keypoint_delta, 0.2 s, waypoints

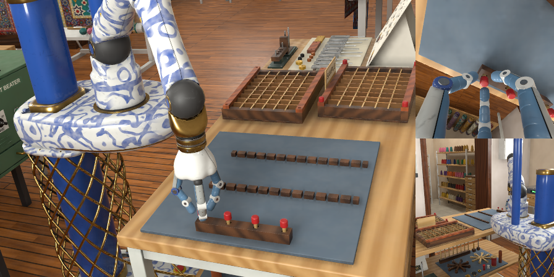R -87 612 923, 0 100 -1, 92 0 -39, 27, tips 0 -21 146, 19 11 146, -19 11 147. Base. Camera 671, -5 44 90, 99 12 0

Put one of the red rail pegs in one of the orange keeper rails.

R500500500509500497491500504t500505500i496498500m505497500 B500500500
